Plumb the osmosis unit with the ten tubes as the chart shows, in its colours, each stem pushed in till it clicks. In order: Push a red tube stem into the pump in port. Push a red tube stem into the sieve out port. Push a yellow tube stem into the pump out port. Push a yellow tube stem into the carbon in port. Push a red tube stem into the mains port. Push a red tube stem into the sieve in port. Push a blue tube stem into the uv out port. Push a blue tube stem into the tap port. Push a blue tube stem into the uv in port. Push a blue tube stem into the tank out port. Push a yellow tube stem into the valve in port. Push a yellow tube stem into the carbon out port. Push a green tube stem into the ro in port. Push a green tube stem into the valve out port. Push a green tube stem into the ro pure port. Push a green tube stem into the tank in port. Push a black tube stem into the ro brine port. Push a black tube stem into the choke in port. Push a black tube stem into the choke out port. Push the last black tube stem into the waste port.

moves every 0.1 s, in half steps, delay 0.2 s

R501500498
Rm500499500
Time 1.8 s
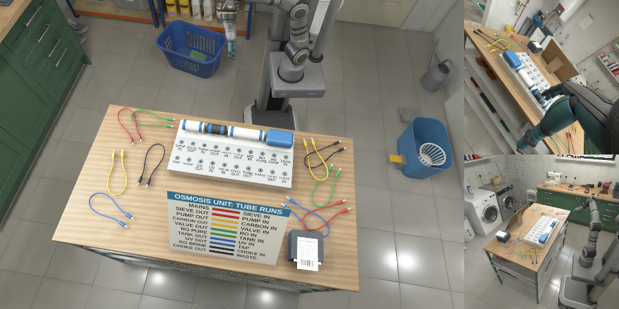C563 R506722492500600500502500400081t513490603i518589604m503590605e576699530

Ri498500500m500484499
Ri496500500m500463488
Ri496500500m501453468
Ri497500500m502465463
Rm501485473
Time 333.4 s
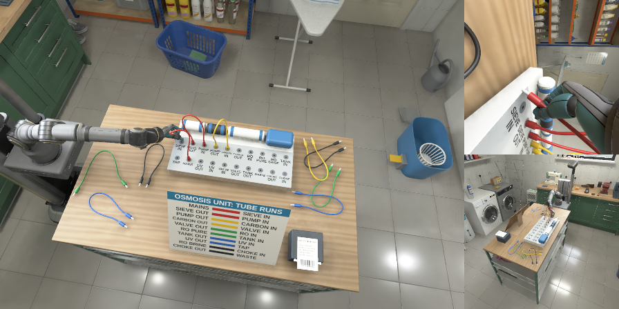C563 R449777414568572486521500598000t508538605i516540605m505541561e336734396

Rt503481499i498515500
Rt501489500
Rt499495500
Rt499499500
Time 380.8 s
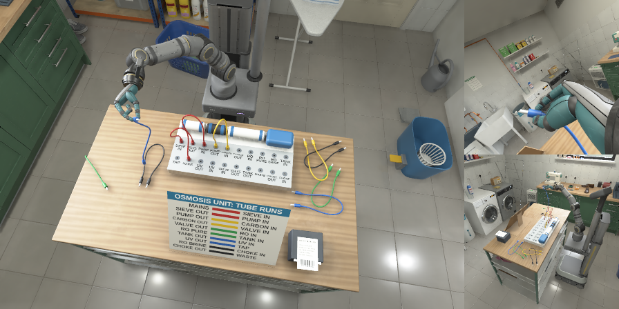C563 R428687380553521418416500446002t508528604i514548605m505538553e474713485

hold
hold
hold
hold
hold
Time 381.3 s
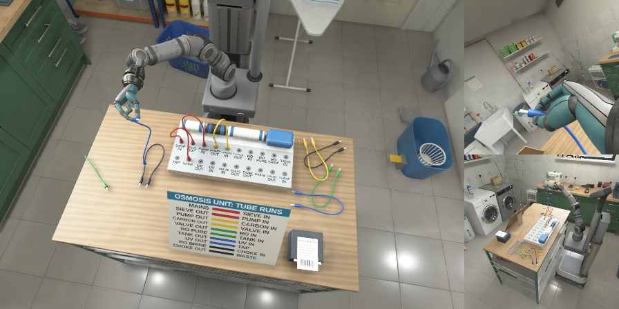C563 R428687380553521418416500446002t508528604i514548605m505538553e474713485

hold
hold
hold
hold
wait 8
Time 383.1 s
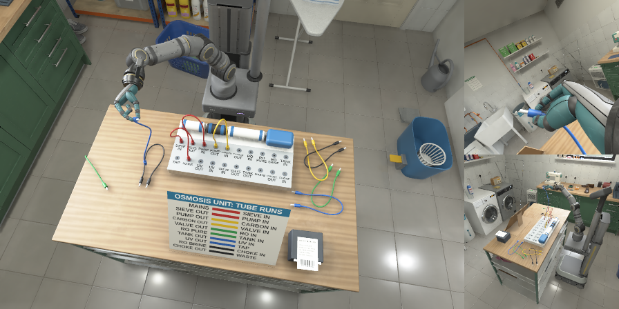C563 R428687380553521418416500446002t508528604i514548605m505538553e474713485

hold
hold
hold
hold
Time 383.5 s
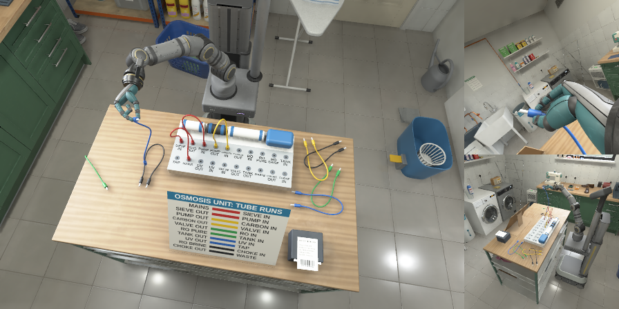C563 R428687380553521418416500446002t508528604i514548605m505538553e474713485

hold
hold
hold
R498522499
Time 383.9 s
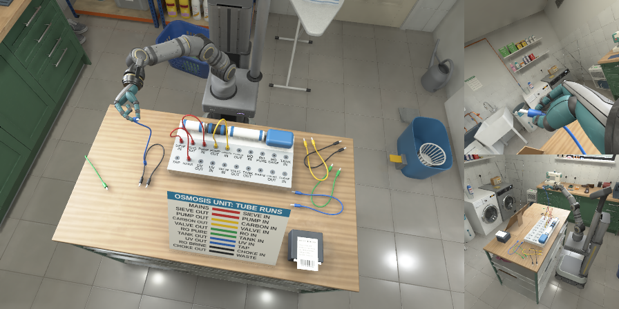C563 R428687380553521418416500446002t508528604i514548605m505538553e474713485

R500548500
R500582500
R502604501502500501500
R500616500505500504500t504512496i501490496
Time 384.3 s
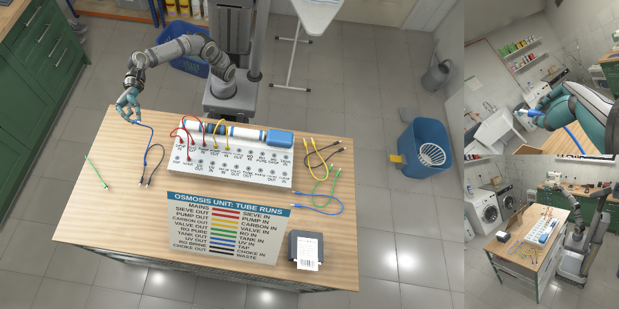C563 R428694380553520417416500446002t508528604i514548605m505538553e477711487

R498616499514500510500t504515495i501488495
R501604498527498522500t504517494i501485494
R501588496541496532500t504518493i502483492
R505578497549494539500t505521492i504481491
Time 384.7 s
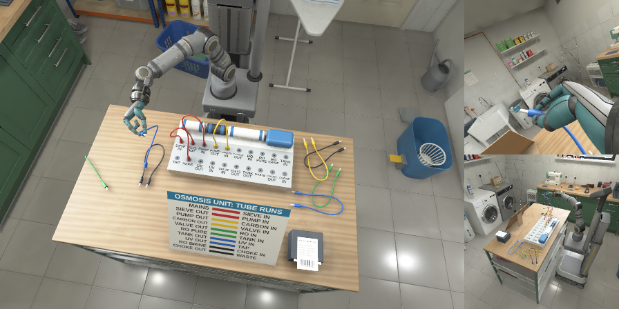C563 R428714380551529419416499446002t509529604i513548605m505538553e479709490

R509574496551496539500t505521491i503480490
R519574499551496539500i500481491
R527572499551496541500t507521492
R537566502553496542500
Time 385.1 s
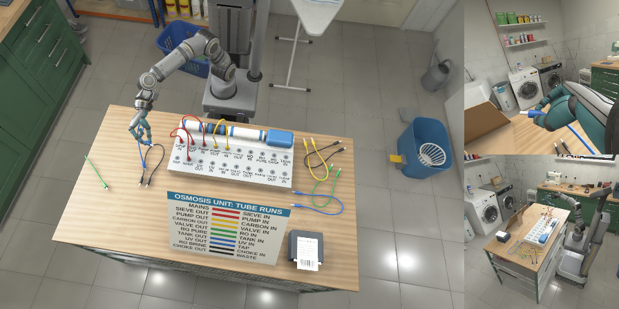C563 R429729380543562434418496443000t507530603i515548604m505538553e480710487

R547562503553496542500
R557556504553496542500
R565550506551496541500
R571542508551496541500
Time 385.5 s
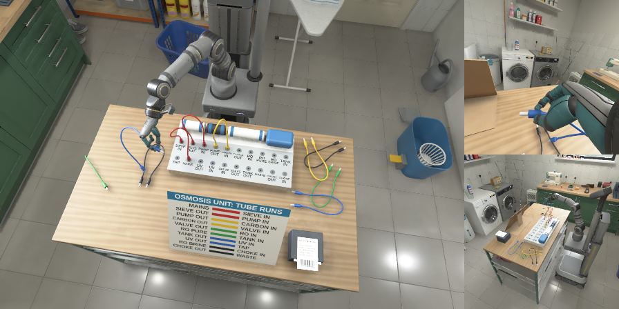C563 R436741382525588459421494439000t507530603i516548605m505538553e485710485

R574536509553496542500
R577534507553496542500
R579534508553496542500
R579534508551496541500t509520492
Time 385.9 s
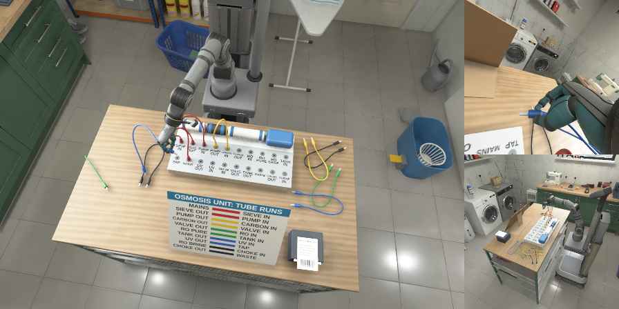C563 R448749384501599488424494435000t507530603i516548605m505538553e492710483

R579536508551496541500
R577540507553496542500
R575546507553496542500
R567554506553496542500
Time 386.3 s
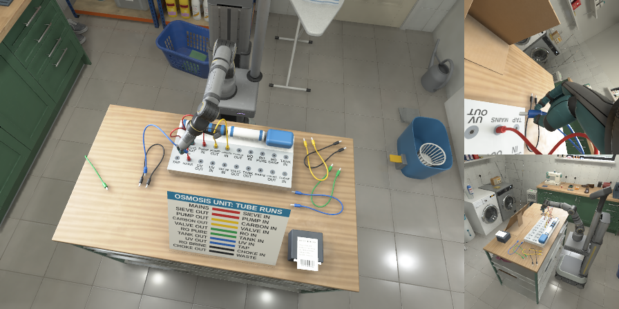C563 R462755387476595518428495431000t507530603i516548605m505538553e500713476

R559562506549498539500t509517493i501483492
R543568504541498530500t508511497i499490496
R528568504529498521500t509509498i500492497
R512562501516498511500t507510497
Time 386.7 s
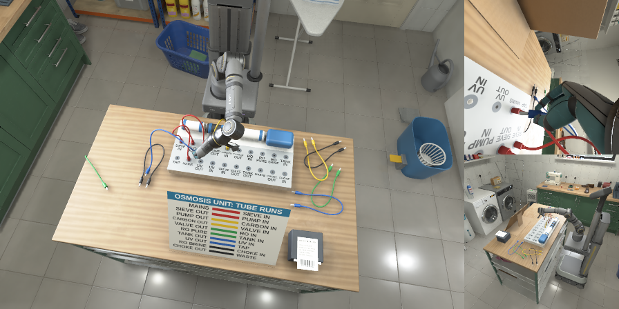C563 R472765389454577544430499429002t509529604i513548605m505538553e508721467

R504550501t503511497
R500532500
hold
Rt500510497
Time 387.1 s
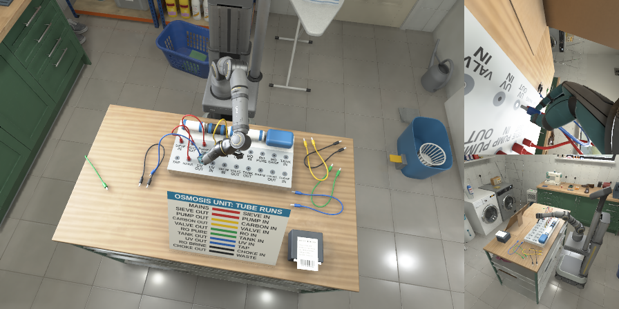C563 R474774389450572549430500428003t512528604i514549605m505538553e510725464

R498500501
hold
hold
hold
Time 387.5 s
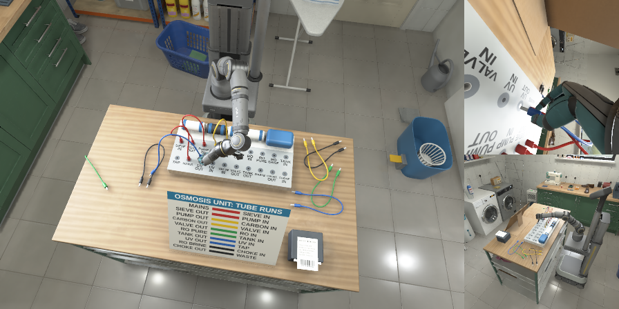C563 R474775389450572549430500428002t511528604i514549605m505538553e510725464

hold
hold
R498498501
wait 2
R498498499t500510497
hold
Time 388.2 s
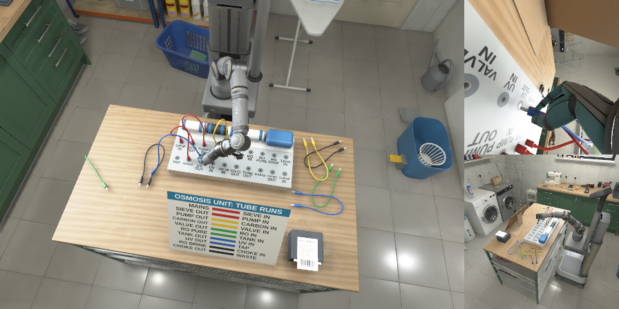C563 R473775390450572548430500428002t510528604i514549605m505538553e510724464

hold
hold
hold
R498494499
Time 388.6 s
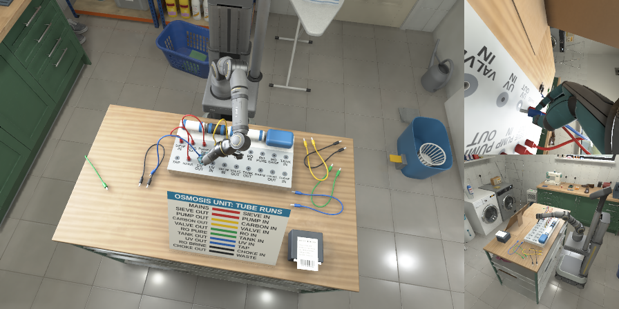C563 R473775389450572548430500428002t508529604i514549605m505538553e510724464

R498488499
hold
hold
R499498502
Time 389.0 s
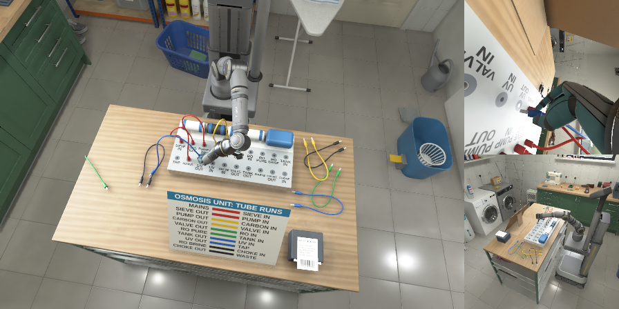C563 R473773389450572548430500428002t508529604i514549605m505538553e510724464

hold
hold
hold
hold
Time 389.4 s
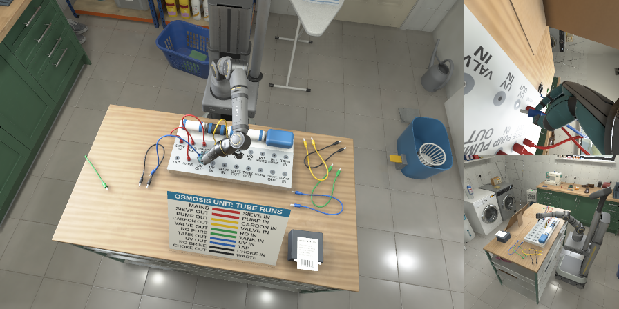C563 R473773390450572548430500428002t508529604i514549605m505538553e510724465

hold
hold
R501498502493500509500
R505498505485500517500
R508498509479500521500
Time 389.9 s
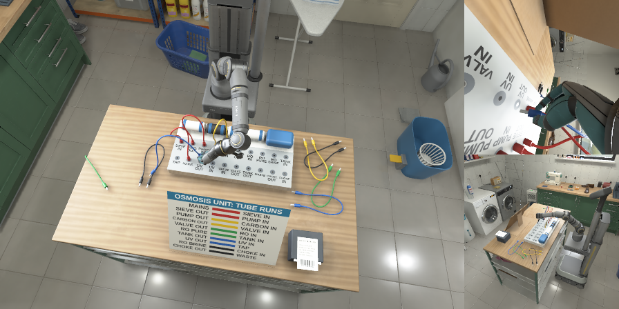C563 R473773390450572548430500428002t508529604i514549605m505538553e510724465

R506498508478500521500
R505498505
hold
R500498500499500502500
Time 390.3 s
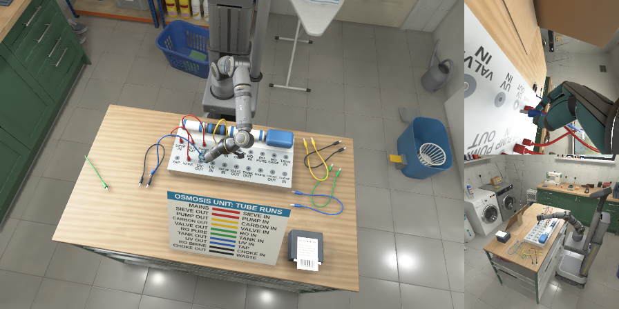C563 R474773391442571540431483429002t508529604i514549605m505538553e514722468

hold
R498500499
hold
hold
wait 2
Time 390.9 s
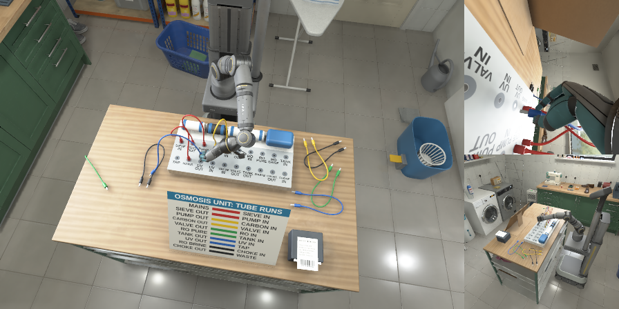C563 R475773391441570539431481430002t508529604i514549605m505538553e514722468

hold
R492510491
R487518486
R487518486
R494510492
R496506499
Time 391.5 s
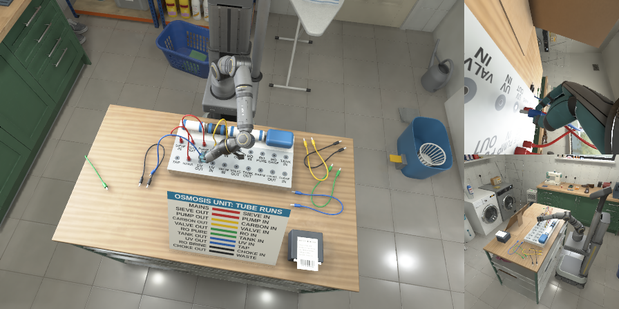C563 R473775389441570539431481430002t508529604i514549605m505538553e514724466

R496504501
R494506500
R494506500
R494508500
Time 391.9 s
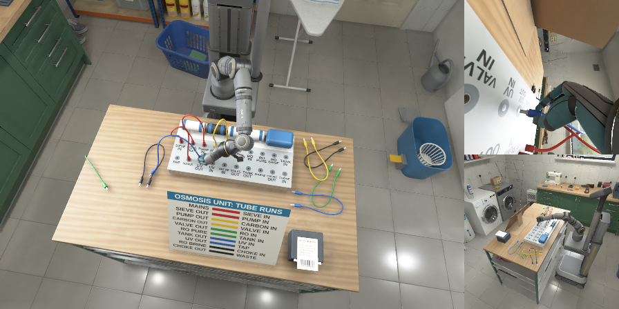C563 R473776389441570539431481430002t508529604i514549605m505538553e514724466

R494506500
R499504498
R504502495
R511502491
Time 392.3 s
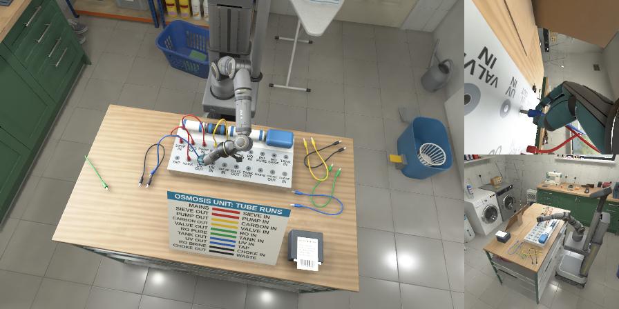C563 R472777389441570539431481430002t507529604i514549605m505538553e514724465

R513502491t505511497i502488496
R509504498t505513496i502486494
R500504506t506515495i502484493
R493504510t506517494i502482492
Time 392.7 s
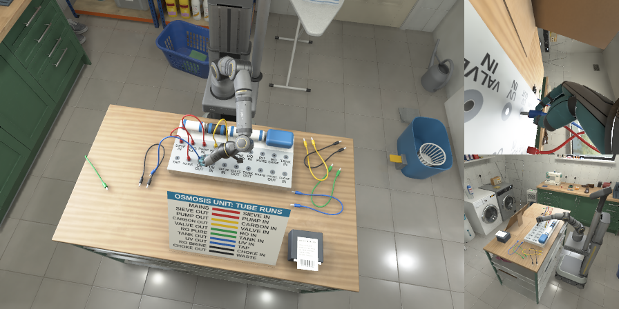C563 R474777387441570539431481430001t507530604i515549605m505538553e515726465

R490504507t507519493i503480491
R496504501t507520492i503479490
R501504498
R503504497
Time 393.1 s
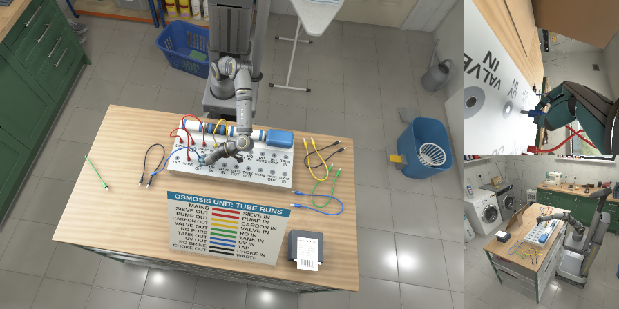C563 R473777388440570539432481430000t507531603i515548605m505538553e514725465

hold
hold
hold
hold
